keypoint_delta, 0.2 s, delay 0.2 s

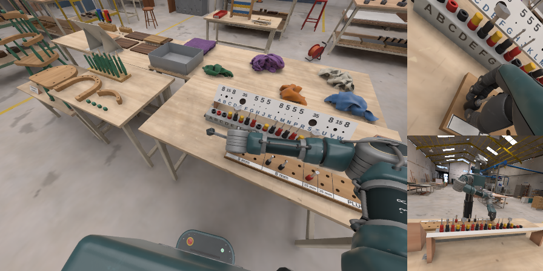R 138 571 367, 0 100 0, 43 0 90, 12, tips 15 33 124, 24 59 126, 5 60 125, -10 40 60, -21 40 54. Base. Camera 616, 0 79 61, 100 0 0

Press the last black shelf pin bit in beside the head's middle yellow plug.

R514463506506501511496501490t502517495i498489496m500494497r500501497l500501497 B500500500
